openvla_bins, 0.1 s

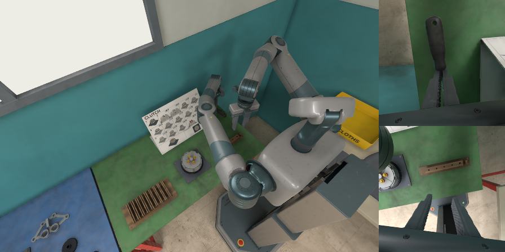R 263 1 925, 7 60 80, 97 -24 9, 46. L 195 -142 1355, 9 62 78, -77 53 -34, 6. Base. Camera 1065, -8 -60 -80

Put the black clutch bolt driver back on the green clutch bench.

128 128 128 128 128 128 91 128 130 132 128 128 128 0 128 128 128
